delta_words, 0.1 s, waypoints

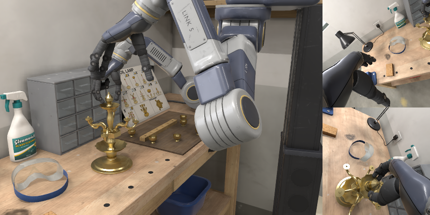R -184 276 1080, 7 100 3, -93 8 -36, 36, tips 15 21 124, 24 72 125, 6 72 125, -10 40 66, -22 39 59. L -82 123 694, 0 100 0, 96 0 -28, 96, tips 15 12 123, 21 -106 124, 4 -106 125, -13 -107 122, -28 -104 102. Base. Camera 536, 0 28 96, 100 0 0

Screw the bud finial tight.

R right 0 ccw 27 tipright 1t499499500m500500500r500500500l500501499 L right 0 tipaway 0 B500500500
